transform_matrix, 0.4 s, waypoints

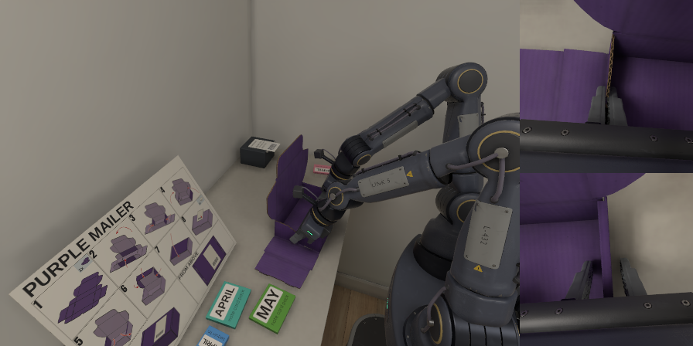R 449 -138 24, 37 -2 -93, 3 -100 3, 36. L 453 72 26, 50 1 -87, 2 -100 0, 3. Base. Camera 261 641 628, 40 -74 -54, -88 -48 0
right matrix: 0.927 0.026 0.373 0.449 0.037 -0.999 -0.022 -0.138 0.372 0.034 -0.927 0.024; gripper: 0.036
left matrix: 0.865 0.018 0.501 0.453 0.016 -1.000 0.007 0.072 0.501 0.002 -0.865 0.026; gripper: 0.003
base: 0.000 0.000 0.000

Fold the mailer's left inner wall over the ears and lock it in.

right matrix: 0.926 0.027 0.376 0.450 0.029 -1.000 0.002 -0.138 0.376 0.009 -0.927 0.025
left matrix: 0.866 0.019 0.500 0.454 0.017 -1.000 0.009 0.072 0.500 0.001 -0.866 0.026; gripper: 0.000
